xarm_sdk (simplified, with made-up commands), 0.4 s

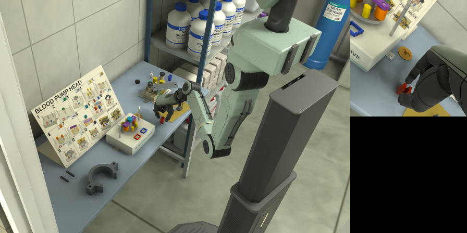R 543 -102 39, 0 0 -100, 92 38 0, 13, tips 20 33 149, 21 79 150, 8 52 90, -13 48 80. Base. Camera -391 809 1257, 50 -54 -68, -66 -74 10
arm.set_servo_cartesian([543.1, -101.5, 39.2, 179.9, -0.2, 112.6])
arm.set_gripper_position(96)
arm.move_thumb(19.6, 33.4, 149.0)
arm.move_index(20.7, 78.7, 149.8)
arm.move_middle(8.0, 52.4, 89.9)
arm.move_ring(-13.4, 48.5, 79.9)
base.move(0.0, 0.0, 0.0)

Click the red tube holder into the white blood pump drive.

arm.set_servo_cartesian([543.0, -101.8, 38.7, 179.8, -0.1, 112.5])
arm.set_gripper_position(34)
arm.move_thumb(19.6, 40.2, 149.0)
arm.move_index(20.7, 74.7, 150.8)
arm.move_middle(7.9, 52.3, 90.0)
arm.move_ring(-13.3, 48.6, 79.3)
